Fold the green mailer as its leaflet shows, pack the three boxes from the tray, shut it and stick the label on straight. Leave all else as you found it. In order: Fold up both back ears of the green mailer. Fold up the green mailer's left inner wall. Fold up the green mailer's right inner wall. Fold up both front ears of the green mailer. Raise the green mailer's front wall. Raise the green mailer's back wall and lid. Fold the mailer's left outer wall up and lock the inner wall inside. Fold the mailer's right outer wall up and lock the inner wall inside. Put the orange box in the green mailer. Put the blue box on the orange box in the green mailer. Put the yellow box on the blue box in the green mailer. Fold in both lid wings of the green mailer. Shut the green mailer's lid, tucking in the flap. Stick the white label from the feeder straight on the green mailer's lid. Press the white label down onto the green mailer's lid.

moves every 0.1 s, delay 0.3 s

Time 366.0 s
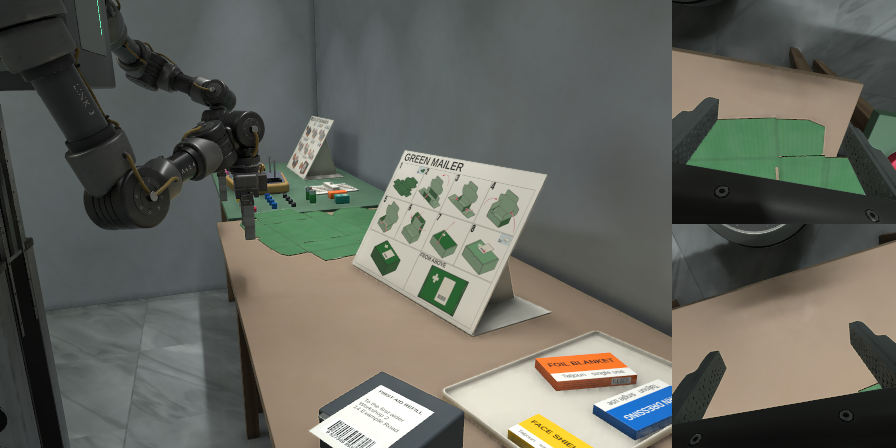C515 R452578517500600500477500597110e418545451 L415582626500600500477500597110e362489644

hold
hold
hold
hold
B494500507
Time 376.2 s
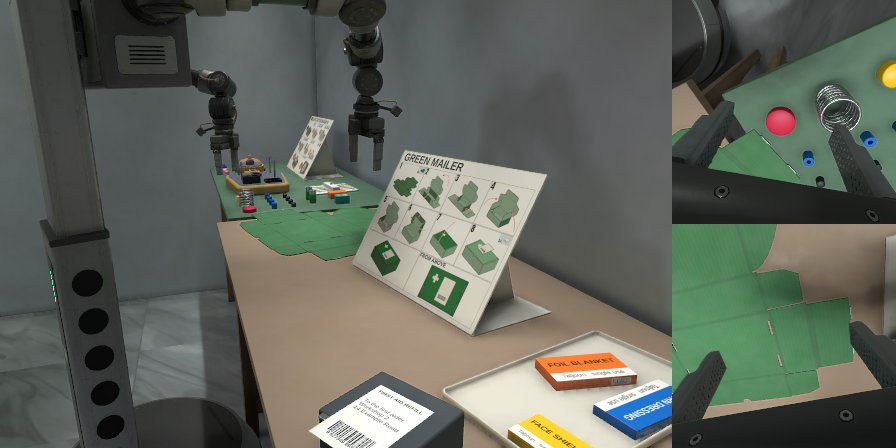C515 R519556594497600507547508412110e514458535 L410573689502600497548502588085e356483704

L539490490500535497500
L539490490500536497495
L539490490500536497500
L540489490500536497495
L539490490501536497500
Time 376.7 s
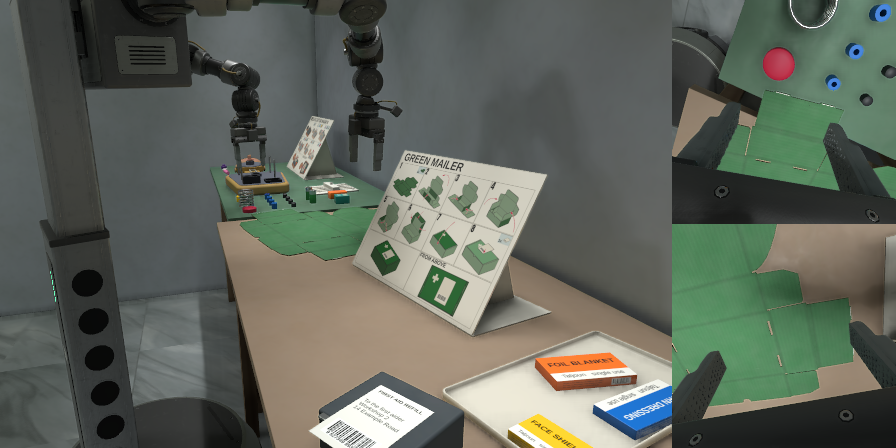C515 R519556594497600507547508412110e514458536 L431568684503600494592499539070e377477702

L540489489501536497495
L540490489500536496500
L540490490500536496495
L539490490501536496500
L539489490501535496495e534485478
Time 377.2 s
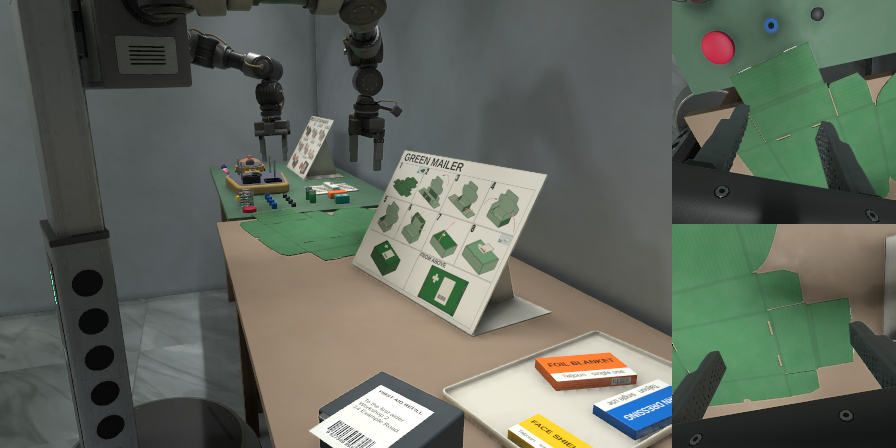C515 R519556594497600507547508412110e514458536 L453562678504600493596494473060e396472695

L539489490501535496500e534485475
L537490490501534496500e533486473
L523494494501521497500
hold
L499500500500501499500
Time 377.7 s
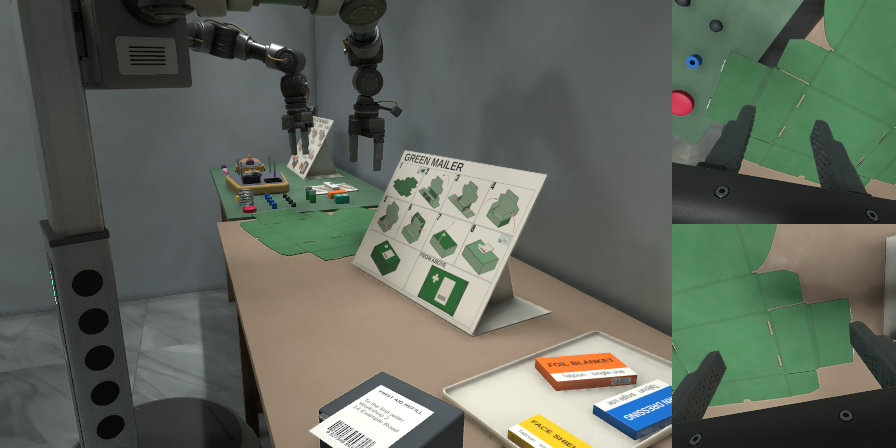C515 R519556594497600507547508412110e514458536 L474557673505599490558489419050e415465682

hold
hold
L500501500
R501505499e500505501 L501505499e500505500
R500513500e500512500 L500512500e502513499
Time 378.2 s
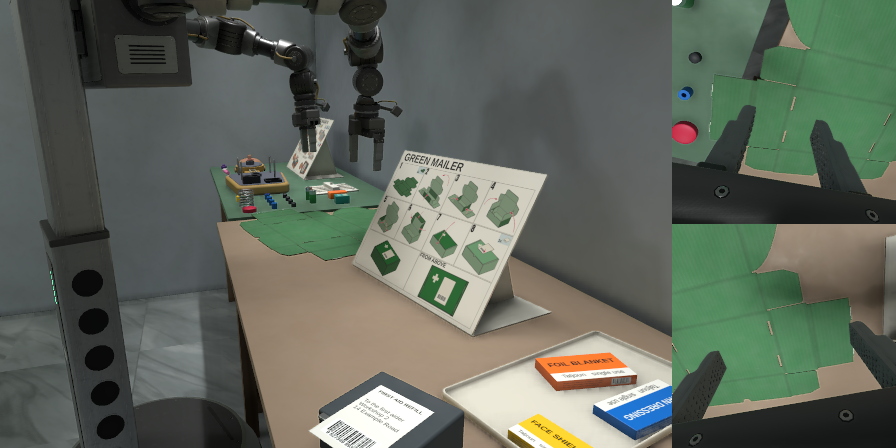C515 R519556594497600507547508412110e514458536 L477556672506599490547488412050e417464681

R499519500e500517501 L500519500e502517498
R500519501e500517501 L500519501e501517499
R500517500e500516500 L500516501e501516500
R500514500e500515500 L500513500e501514501
R499515499e501516500 L500516499e501516500
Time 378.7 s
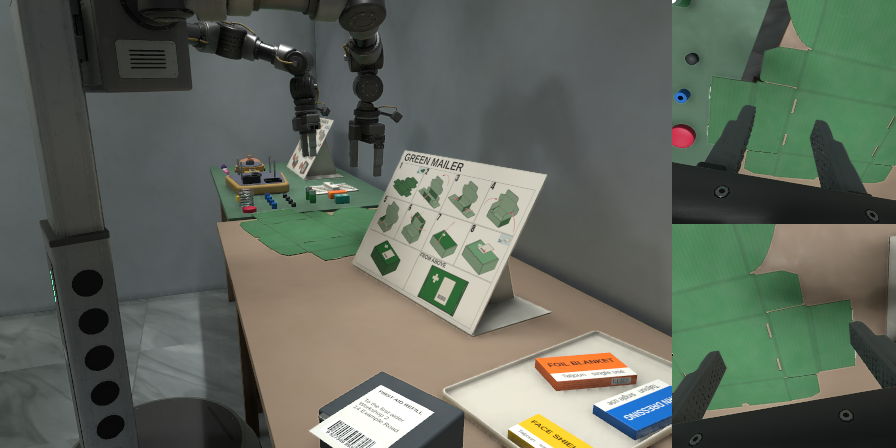C515 R519562594497600507547508412110e514464536 L478562672506599490547488412050e417471680

R499517499e501517500 L499517499e501517500
R500514500e500514500 L499514500e500515501
R500513501e500514500 L500512501e500514501
R500512500e500514500 L500512501e501514501
R500508500e501510499 L500508500e501510501
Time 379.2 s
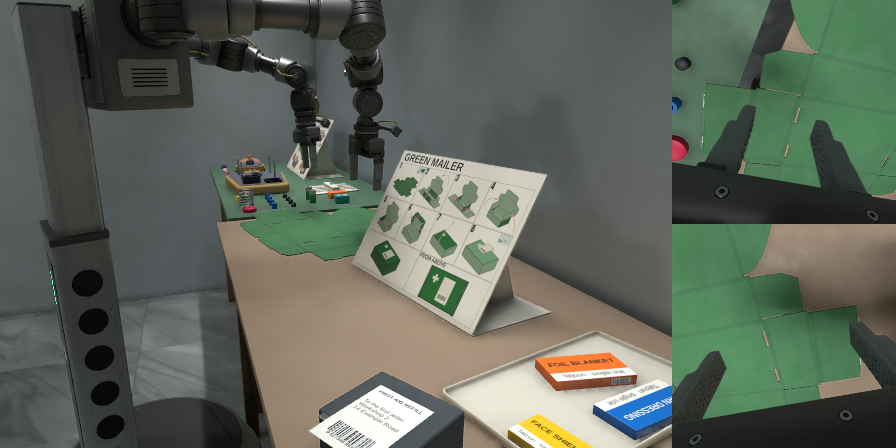C515 R519571594497600507547508412110e514473536 L478571672506599490547488412050e417479680

R500502500 Le500503501
hold
hold
hold
R500517500500500500482 L500517500
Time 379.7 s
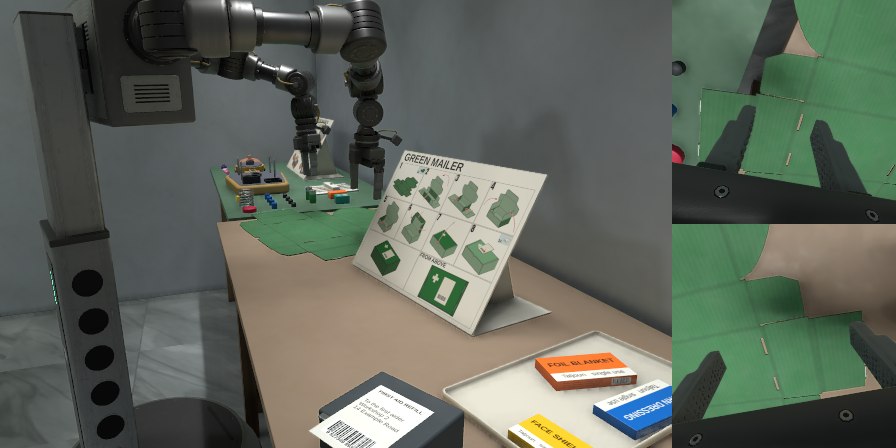C515 R519575594497600507547508412110e514477536 L478575672506599490547488412050e417483681

R501535500500500500465 L500534500
R501543501 L500541500500500501500
R502541501500500500464 L501540501
R501540501500500500500 L500539500
R500538500500500500486 L499538500500500500500
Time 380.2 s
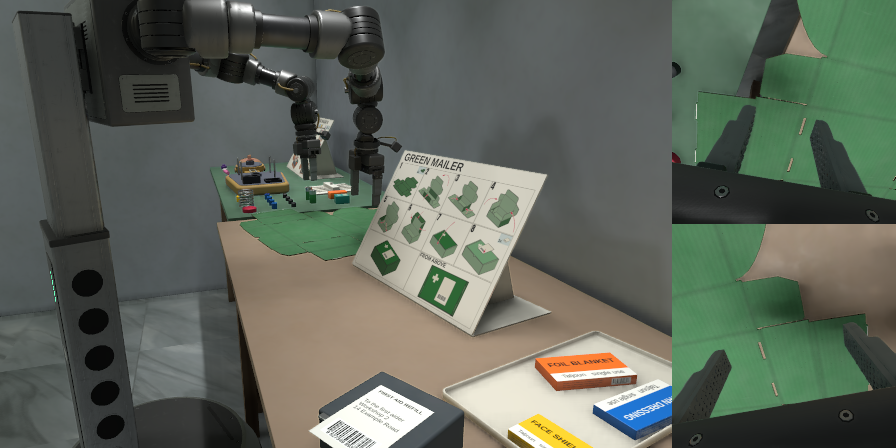C515 R519584594496600507547508412086e513485538 L478584672506599490547488412050e419490678

R500532500 L499532501
R500525500 L500526500
R500517500 L501518500
R500511500 L500512500
R500506499
